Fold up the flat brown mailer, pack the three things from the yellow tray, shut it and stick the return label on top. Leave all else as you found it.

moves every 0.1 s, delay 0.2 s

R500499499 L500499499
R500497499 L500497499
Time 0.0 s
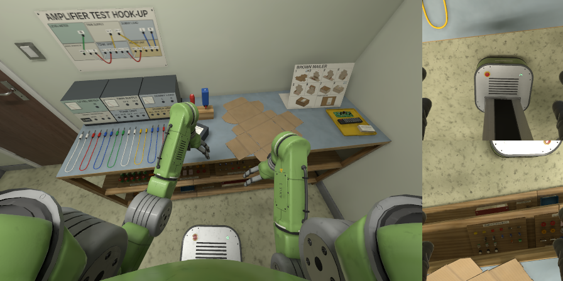C554 R554649299500600500400500502126t518426647i518574647m482574647r482426647e548614228 L478649332500600500600500498126t518574647i518426647m482426647r482574647e457613263

R499492499e500492500 L500491499e500492500
R499487498e500487499 L500486499e500487500
R500486499e500487500 L500487499e500487500
L499494498
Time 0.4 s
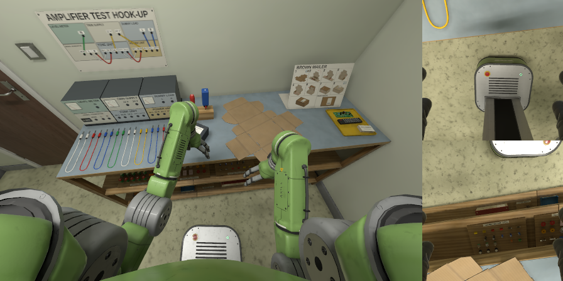C554 R554648299500600500400500502126t518426647i518574647m482574647r482426647e548613228 L478648332500600500600500498126t518574647i518426647m482426647r482574647e457612263

R500498499
hold
hold
L500499499
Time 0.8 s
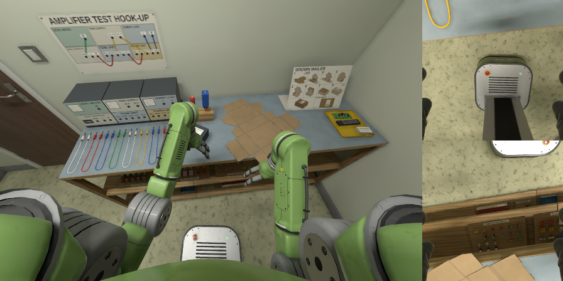C554 R554648300500600500400500502126t518426647i518574647m482574647r482426647e548613228 L478649332500600500600500498126t518574647i518426647m482426647r482574647e457613263

B501498500
B503493501
B506485503
B508476504
B511468506
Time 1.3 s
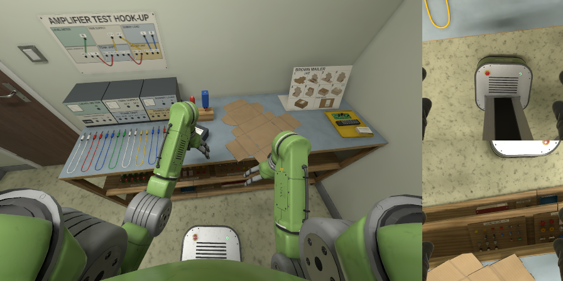C554 R555648299500600500400500502126t518426647i518574647m482574647r482426647e549613228 L478648332500600500600500498126t518574647i518426647m482426647r482574647e458612263

B514462507
B517455508
B519450508
B521444509
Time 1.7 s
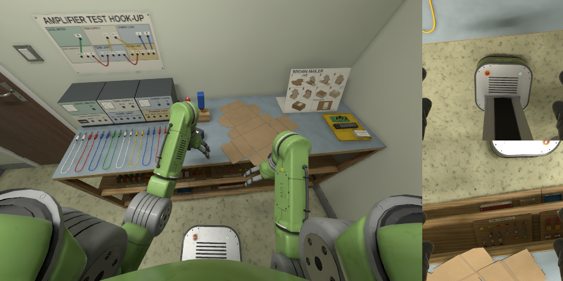C554 R555648300500600500400500502126t518426647i518574647m482574647r482426647e549613228 L478648332500600500600500498126t518574647i518426647m482426647r482574647e458612263

B523441510
B524437511
B524435512
B525432512
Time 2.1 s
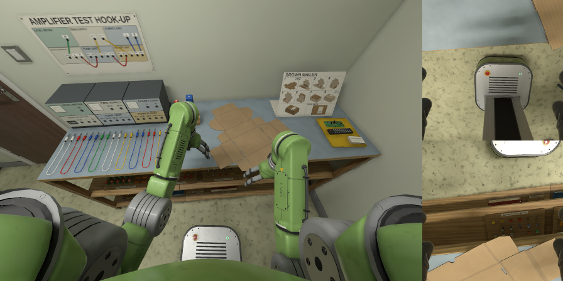C554 R555648300500600500400500502126t518426647i518574647m482574647r482426647e549613228 L478648332500600500600500498126t518574647i518426647m482426647r482574647e458612263

B526432512
B525433512
B524435511
B524437511
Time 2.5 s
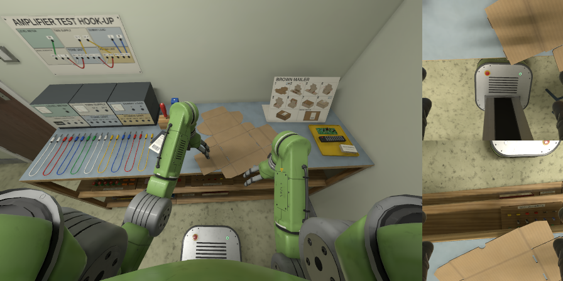C554 R555648300500600500400500502126t518426647i518574647m482574647r482426647e552613230 L478648332500600500600500498126t518574647i518426647m482426647r482574647e461612264

B523440510
B521444510
B519450509
B517455508
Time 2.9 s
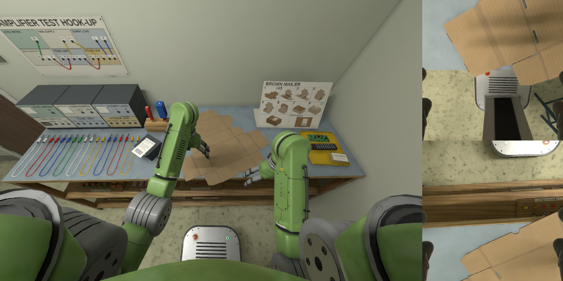C554 R554648299500600500400500502126t518426647i518574647m482574647r482426647e548613228 L478648332500600500600500498126t518574647i518426647m482426647r482574647e457612263

B514461507
B511468505
B509476504
B506484503
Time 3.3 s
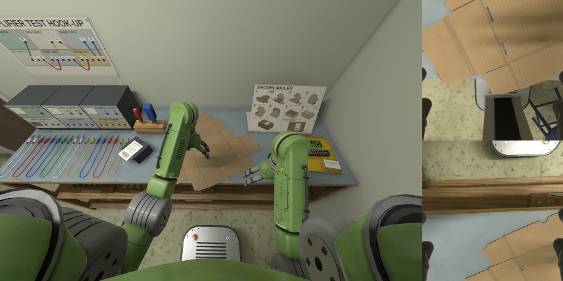C554 R554648299500600500400500502126t518426647i518574647m482574647r482426647e547613227 L477648332500600500600500498126t518574647i518426647m482426647r482574647e456612262

hold
hold
hold
hold
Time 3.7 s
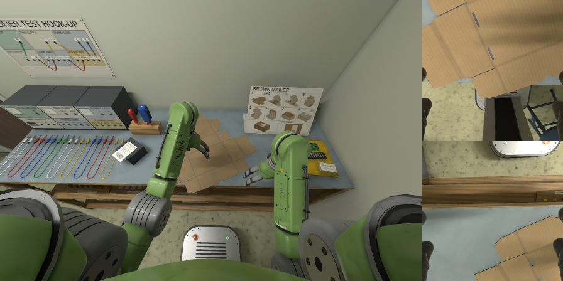C554 R554648299500600500400500502126t518426647i518574647m482574647r482426647e547613227 L477648332500600500600500498126t518574647i518426647m482426647r482574647e455612262

hold
hold
hold
hold
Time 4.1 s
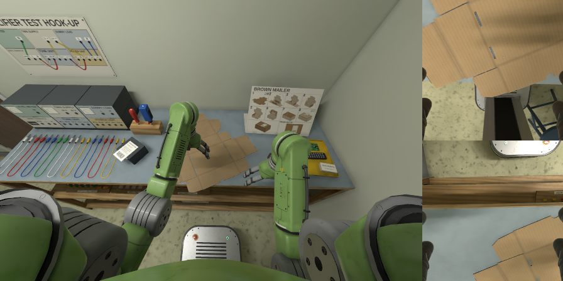C554 R555648299500600500400500502126t518426647i518574647m482574647r482426647e549613228 L478648332500600500600500498126t518574647i518426647m482426647r482574647e458612263

hold
hold
hold
hold
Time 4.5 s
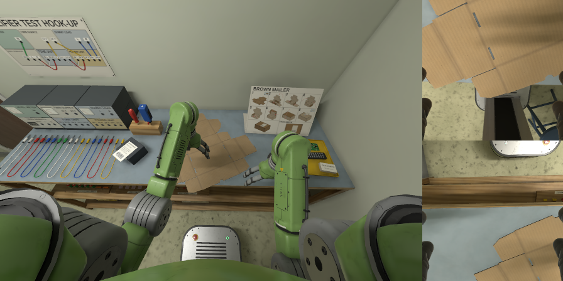C554 R554648299500600500400500502126t518426647i518574647m482574647r482426647e548613228 L478648332500600500600500498126t518574647i518426647m482426647r482574647e457612263

hold
hold
hold
hold
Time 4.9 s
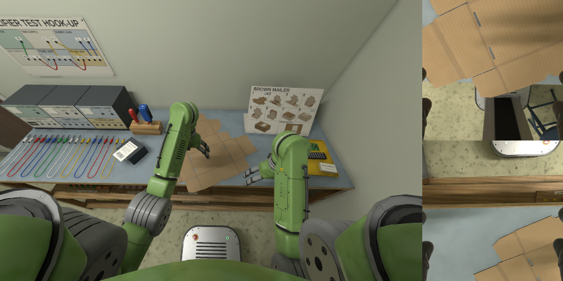C554 R555648299500600500400500502126t518426647i518574647m482574647r482426647e548613228 L478648332500600500600500498126t518574647i518426647m482426647r482574647e457612263

hold
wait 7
R500503512501500500500t500501500i500499500m500499500r500501500 L491504504501500500500t500499500i500501500m500501500r500499500
R501508526502500501500t500507500i500494500m500494500r500506500 L482509509502500499500t500493500i500507500m500507500r500493500
R501510534504500501500t500512500i500488500m500488500r500512500 L477511512502500498500t500488500i500512500m500512500r500488500
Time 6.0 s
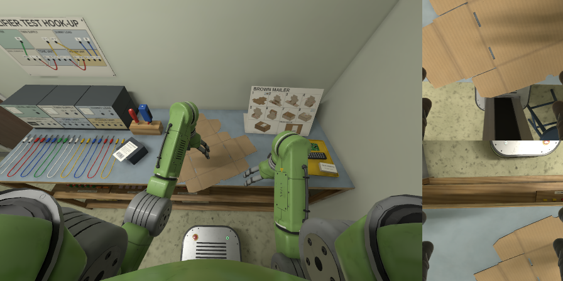C554 R554648300500600500400500502126t518426647i518574647m482574647r482426647e548613228 L478648332500600500600500498126t518574647i518426647m482426647r482574647e457612263

R501510534506500501500t500511500i500489500m500489500r500511500 L477511513503500498500t500489500i500511500m500511500r500489500
R501509534506501502500t500509499i500489499m500489499r500511499 L478511513504500499500t500491500i500511500m500511500r500489500
R501509533506501502500t500506500i500489500m500489500r500511500 L478511511504500499500t500494500i500511500m500511500r500489500
R502509532507501502500t500505500i500489500m500489500r500511500e503516523 L478510511504500498500t500495500i500511500m500511500r500489500e496506501
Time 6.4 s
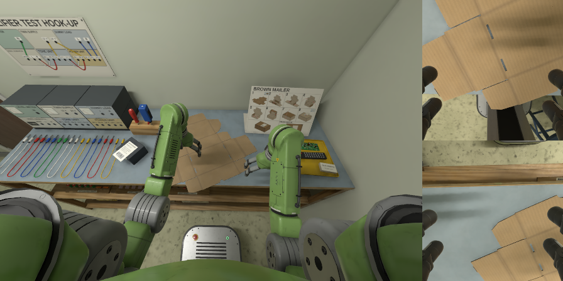C554 R555653313498600505400498502107t518438647i518562647m482562647r482438647e549619238 L469653337502600503600498498108t518562647i518438647m482438647r482562647e455617264

R502509532507500501500t500505500i500488500m500488500r500512500e501508511 L478511511504499498500t500495500i500511500m500511500r500489500e493509502
R501509532507500502500t500507500i500489497m500489497r500511497 L478511512504499498500t500493499i500511497m500511497r500489497
R501509533507500502500t500508500i500489493m500489493r500511493 L478511512504500498500t500492499i500511493m500511493r500489493
R502510534507501502500t500509500i500487486m500487486r500513486 L479512513504500499500t500492500i500512488m500512488r500488488
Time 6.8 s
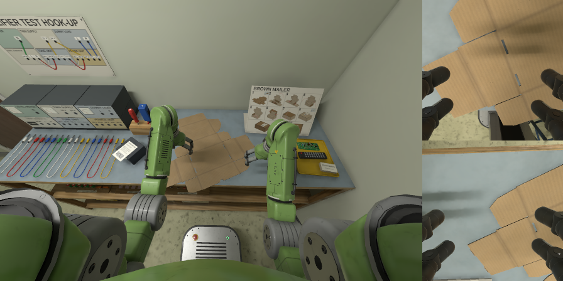C554 R555656327496599513400496502086t518446647i518548647m482548647r482452647e550623248 L460657343505600508600495499088t518555647i518451647m482451647r482549647e452620265

R501511534507501502500t500509498i500490487m500490487r500510487 L480514513504500499500t500492498i500510487m500510487r500490487
R500511532507501502500t500509493i500496493m500496493r500504493 L483516512504500498500t500491494i500504493m500504493r500496493
R499513530507500501500t500509490i500499496m500499496r500501496 L485518512504500498500t500491491i500503495m500503495r500497495
R497517527507500501500t500509488 L490520511504500498500t500491489
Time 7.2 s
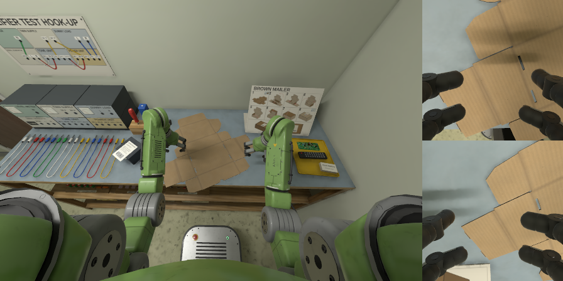C554 R556660342493598521400492503060t518457646i518533633m482533633r482467633e551627256 L452663348508599513600493498062t518544645i518466634m482466634r482534634e450624267

R494522524506501502500t500504494 L495522511505500498500t500496494
R490527516506501502500t500502496 L501524510505500498500t500497495
R488530508507500502500t500502497i500499500m500499500r500501500 L505525508504499499500t500498496
R486531502506500502500t500502502i500495499m500495499r500505499 L507524508503499499500t500497501i500504499m500504499r500496499
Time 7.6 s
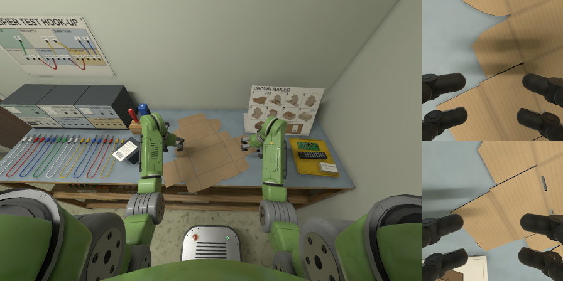C554 R554668353491596528401490503050t518466634i518532631m482532631r482468631e552631262 L448672354511598518599490498050t518534635i518468631m482468631r482532631e448628268

R486530500505501501500t500499501i500499500m500499500r500501500 L508522506503500499500t500501501i500499500m500499500r500501500
R490519499t500500499i500499500m500499500r500501500 L506514504t500499500i500501500m500501500r500499500
Rt500501496i500502500m500502500r500498500 Lt500499496i500498500m500498500r500502500
Ri500502500m500502500r500498500 Lt500499497
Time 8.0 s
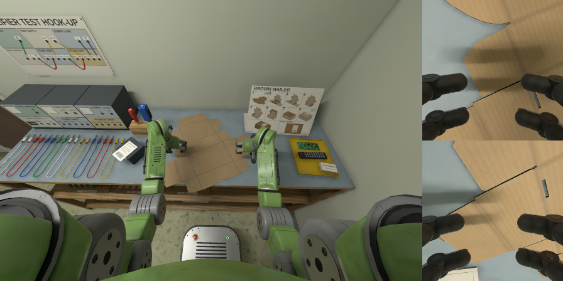C554 R549679355489594533401488502046t518467634i518530630m482530630r482470630e551636258 L450680357512597521599488498047t518533634i518470630m482470630r482530630e448631268

hold
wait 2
L499499498
R500499498
hold
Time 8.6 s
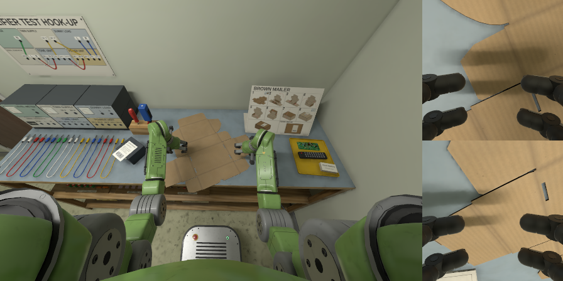C554 R548681355490593535401488503047t518468631i518532630m482532630r482468630e550637257 L451682358512597522599488497048t518532631i518468630m482468630r482532630e449632267

hold
hold
R499518501500499501500 L501518498
R497535502 L502535498
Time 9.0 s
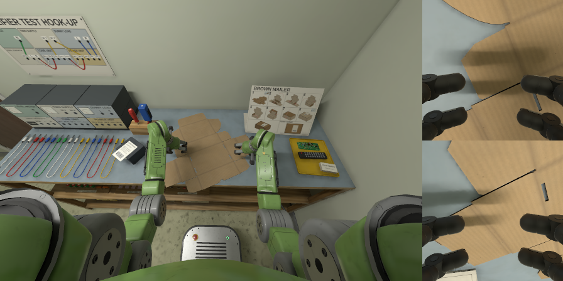C554 R548681354490593535401488503047t518468631i518532630m482532630r482468630e550637257 L451682357512597522599488498048t518532631i518468630m482468630r482532630e449632267

R496534501 L504534497
R495518501 L505518498
R492507502 L507506496
R490501501 L509501495
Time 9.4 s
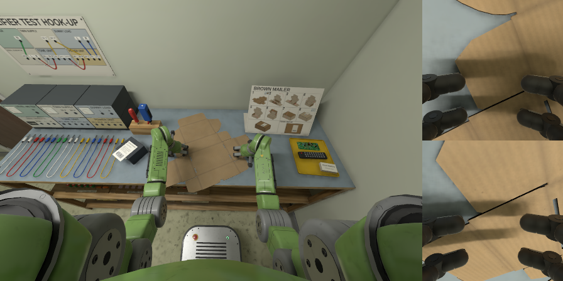C554 R547691355488593534401487502047t518468631i518532630m482532630r482468630e550639257 L452692357512597522599488498048t518532631i518468630m482468630r482532630e449635266

R494500493 L508500499
R498500485 L505500505
R501500478 L504500509
R500501474 L504499510m500501501
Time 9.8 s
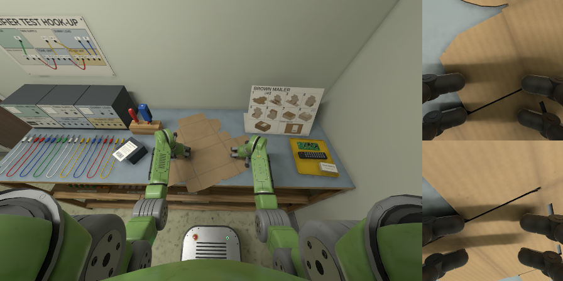C554 R544693355489593534401487502048t518468630i518532630m482532630r482468630e550639257 L455694356512597522599488497048t518532631i518468630m482468630r482532630e450635265

R500501470 L505499511
R499501468 L506500512
R498500468 L508500512
R497500468 L508500512m500502501
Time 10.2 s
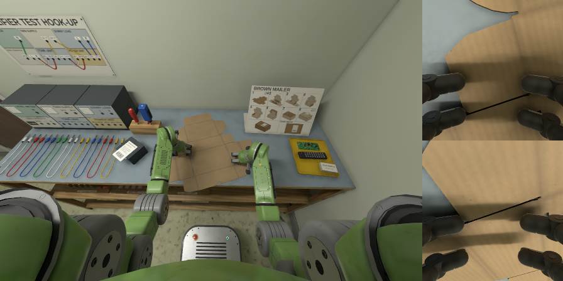C554 R544693347489593535401487502048t518468630i518532630m482532630r482468630e549640247 L456694360512597522599488498048t518532631i518468630m482467630r482532630e450634269

R496501470 L509500511
R496501473 L509500510
R496501476 L508500508m500502500
R496500480 L507500506
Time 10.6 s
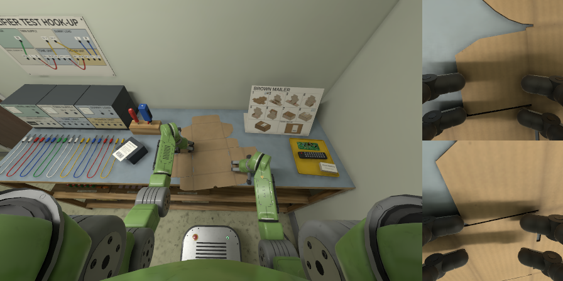C554 R543693334489593535401487502048t518468630i518532630m482532630r482468630e549640234 L459694365512597522599488498048t518532631i518468630m482467631r482532630e451633275

R497500488 L504500503m500502500
R499500495 L501500502
R503500495 L497499504m500502500
R507496493 L493496507
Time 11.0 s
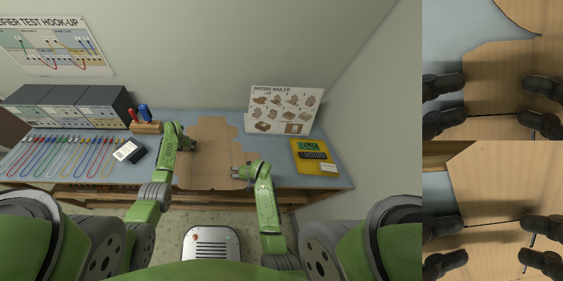C554 R542693326489593535401487502048t518468630i518532630m482532630r482468630e549640227 L462694369512597522599488497048t518532631i518468630m482467631r482532630e452632278

R507482493t500500501 L493481506
R504468495 L495468503m500499500
R502474497 L498473501
R501489498 L500489499
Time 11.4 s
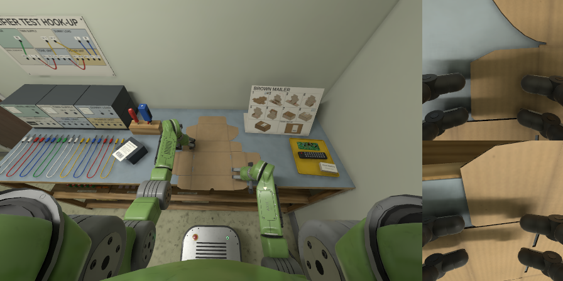C554 R543692323488593534401487502047t518468630i518532630m482532630r482468630e549639224 L460693370512597522599488498048t518532631i518468630m482469631r482532630e451630280

R500498500
Rt500500499
hold
L500499499
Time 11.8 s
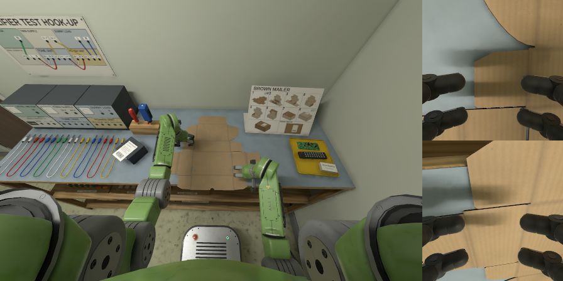C554 R544684323489593535401487502048t518468631i518532630m482532630r482468630e549638225 L460684371512597522599488497048t518532631i518468630m482468631r482532630e451629281

R496496496500505501500 L503498497498490498500t500503505i500494508m500494508r500506508
R490489491500512504500 L508498494495472495500t500508512i500489515m500488515r500511515
R485484488500518507500 L512498491492458493500t500516515i500484514m500484514r500516514
R483482487500520509500 L513498490492453492500t500519511i500483509m500483509r500517509
